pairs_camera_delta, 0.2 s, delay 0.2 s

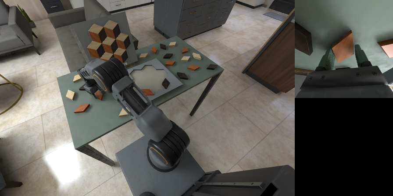R -340 -33 835, -1 58 82, -49 71 -51, 58. Base. Camera 1530, 0 -57 -82

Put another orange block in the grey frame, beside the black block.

position x=+1 y=-4 z=-6 grip=-10
